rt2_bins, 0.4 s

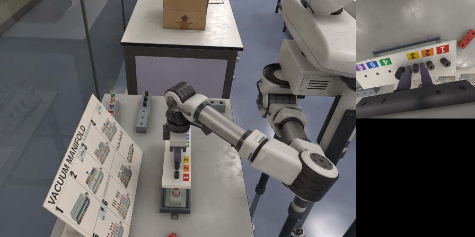R 556 157 149, 0 0 -100, 0 100 0, 21. Base. Camera 559 793 827, 0 -77 -64, -100 -3 3

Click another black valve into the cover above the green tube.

0 133 116 171 128 128 128 189 128 128 128
